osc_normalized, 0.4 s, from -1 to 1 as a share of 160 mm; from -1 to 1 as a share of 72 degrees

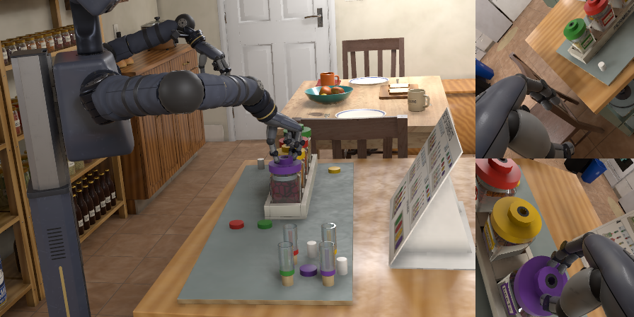R 511 -241 170, -1 1 -100, 95 30 0, 35, tips 13 21 124, 24 72 126, 5 70 125, -10 42 56, -22 42 51. L 462 411 285, 1 0 -100, -76 64 -1, 56, tips 16 -11 124, 23 -82 126, 6 -82 125, -10 -40 66, -21 -39 59. Base. Camera 29 -1897 669, 20 94 -28, 97 -23 -8

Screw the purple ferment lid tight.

[0.002, 0.001, -0.003, 0.002, 0.004, -0.585, 0.59, 0.011, -0.005, 0.000, 0.000, 0.000, 0.000, 0.000, 0.000, 0.000, -0.005, 0.010, -0.007, 0.000, 0.000, 0.000, 0.000, 0.000, 0.000, 0.000, 0.000, 0.000, -0.16, 0.000, 0.000, 0.000, 0.000, 0.000, 0.000, 0.000, 0.000, 0.000, 0.000, 0.000, 0.000, 0.000, 0.000, 0.000, 0.000, 0.000, 0.000]
